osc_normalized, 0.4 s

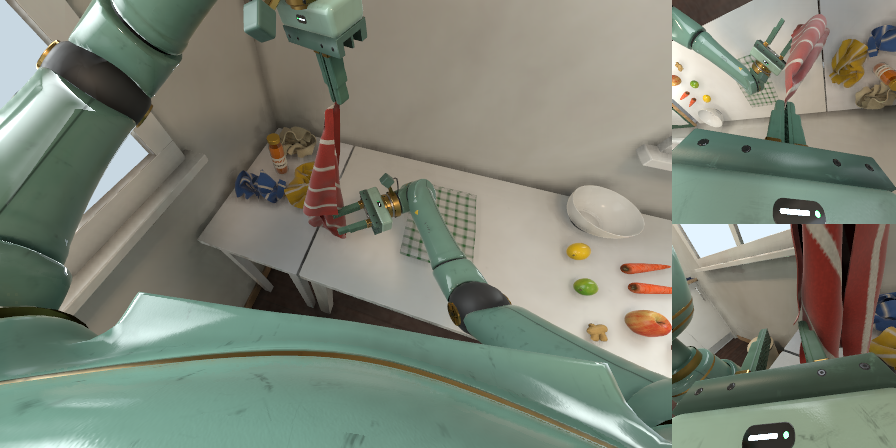R 397 41 189, -40 90 -18, 91 41 0, 40. L 462 55 482, 8 -25 -97, 65 75 -13, 2. Base. Head 8 60. Camera 107 9 685, 50 7 -87, 14 -99 0

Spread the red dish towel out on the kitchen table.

[0.000, 0.000, 0.000, 0.000, 0.000, 0.000, 0.27, -0.091, -0.034, -0.009, 0.000, 0.000, 0.000, 1.00, 0.000, 0.000, 0.000, 0.000, 0.000]
